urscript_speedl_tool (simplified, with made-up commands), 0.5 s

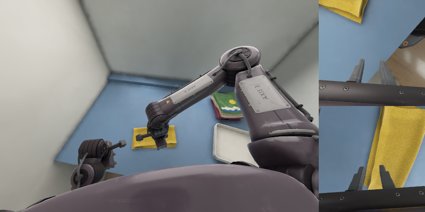R -6 597 189, -1 100 3, -35 -3 94, 33. L -234 597 105, -1 100 3, 35 3 -94, 33. Base. Camera 689, 0 80 59, 100 0 0

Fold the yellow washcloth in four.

right: speedl(in_tool([0.006, 0.069, -0.010, 0.02, 0.01, -0.34]), a=5)
right: rq_move(154)
left: speedl(in_tool([0.030, -0.003, -0.006, 0.05, 0.00, 0.58]), a=5)
left: rq_move(153)
set_base([0.000, 0.000, 0.000])
